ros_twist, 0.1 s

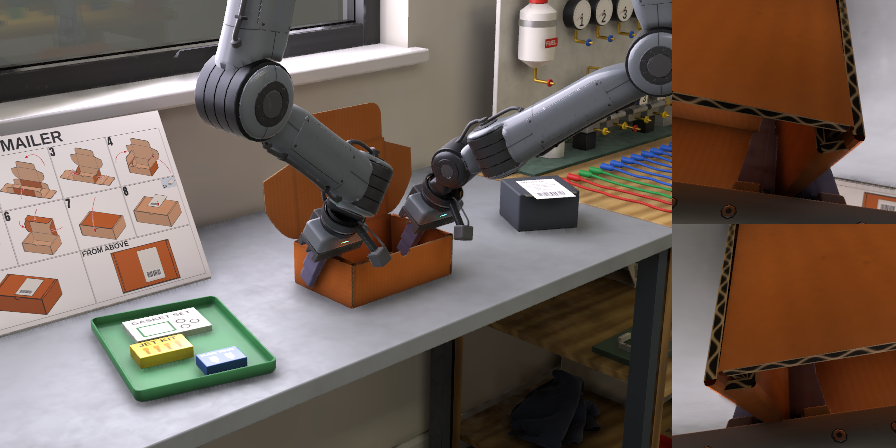R 359 -87 24, 51 12 -85, -23 97 0, 13. L 310 120 29, 52 10 -85, -23 97 -2, 17. Base. Camera -1128 787 659, 85 -42 -32, -44 -90 -1

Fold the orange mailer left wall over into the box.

right_twist: {linear: {x: 0.000, y: 0.000, z: 0.000}, angular: {x: 0.00, y: 0.00, z: 0.00}}
right_gripper: {position: 0.003}
left_twist: {linear: {x: 0.000, y: 0.003, z: 0.009}, angular: {x: 0.00, y: 0.00, z: 0.00}}
left_gripper: {position: 0.007}
cmd_vel: {linear: {x: 0.000, y: 0.000}, angular: {z: 0.00}}
